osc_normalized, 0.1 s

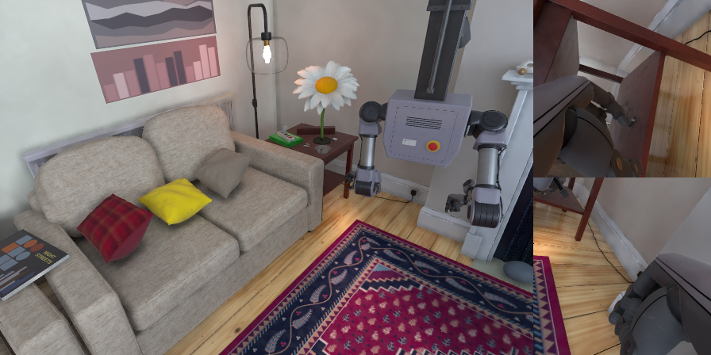R 197 -182 332, 6 21 -97, 82 54 17, 0, tips 21 44 80, 20 47 124, 5 44 75, -11 40 66, -27 38 60. L 311 374 276, -12 59 -80, -80 -54 -27, 25, tips 15 -19 125, 23 -75 125, 5 -44 74, -11 -40 66, -27 -38 59. Base. Camera -1364 -72 1315, 73 46 -50, 51 -86 -5

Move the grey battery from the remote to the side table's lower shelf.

[0.000, 0.000, 0.000, 0.000, 0.000, 0.000, 1.00, 0.000, 0.000, 0.000, 0.000, 0.000, 0.000, 0.000, 0.000, 0.000, 0.000, 0.000, 0.000, 0.000, 0.000, 0.000, -0.006, -0.004, 0.002, 0.000, 0.000, 0.000, 0.47, 0.000, 0.000, 0.000, 0.000, 0.000, 0.000, 0.000, 0.000, 0.000, 0.000, 0.000, 0.000, 0.000, 0.000, 0.000, 0.000, 0.000, 0.000]
